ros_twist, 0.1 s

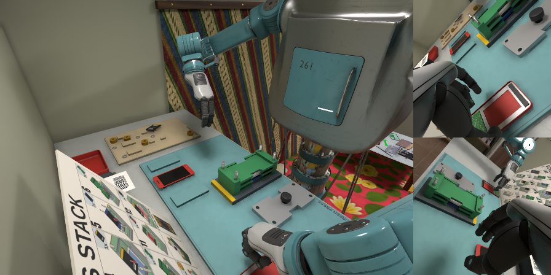R 414 -170 148, -1 -1 -100, 34 94 -1, 36, tips 15 22 124, 21 72 125, 4 72 125. L 549 213 42, 0 0 -100, 1 100 0, 40, tips 15 -9 116, 15 -84 117, 6 -43 74. Base. Camera 752 322 443, -49 -70 -52, -82 57 0

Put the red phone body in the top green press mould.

right_twist: {linear: {x: 0.000, y: 0.000, z: 0.000}, angular: {x: 0.00, y: 0.00, z: 0.00}}
right_gripper: {position: 0.035}
right_thumb: {thumb_x: 0.000, thumb_y: 0.000, thumb_z: 0.000}
right_index: {index_x: 0.000, index_y: 0.000, index_z: 0.000}
right_middle: {middle_x: 0.000, middle_y: 0.000, middle_z: 0.000}
left_twist: {linear: {x: 0.001, y: 0.005, z: -0.060}, angular: {x: 0.00, y: 0.00, z: 0.00}}
left_gripper: {position: 0.040}
left_thumb: {thumb_x: 0.000, thumb_y: 0.000, thumb_z: 0.000}
left_index: {index_x: 0.000, index_y: 0.000, index_z: 0.000}
left_middle: {middle_x: 0.000, middle_y: 0.000, middle_z: 0.000}
cmd_vel: {linear: {x: 0.000, y: 0.000}, angular: {z: 0.00}}
